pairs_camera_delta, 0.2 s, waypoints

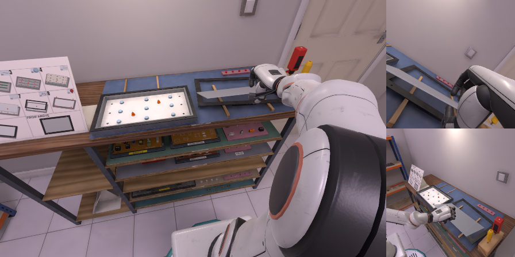R 256 -161 743, -3 26 96, -5 -96 26, 13, tips 24 42 152, 25 92 153, 9 62 102, -14 57 91, -30 56 82. Base. Head -11 46. Camera 538, 0 -70 -72

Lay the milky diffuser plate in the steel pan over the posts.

position x=-10 y=-92 z=-9 rotation rx=+0.1 ry=+0.7 rz=+0.1 grip=-13 thumb thumb_x=+2 thumb_y=+12 thumb_z=-4 index index_x=+2 index_y=-9 index_z=-3 middle middle_x=+0 middle_y=+0 middle_z=-10 ring ring_x=+0 ring_y=+1 ring_z=-9 little little_x=+0 little_y=+2 little_z=-8 | base forward=+0 left=+0 turn_left=+0.0 | head pan=+0.5 tilt=-0.4
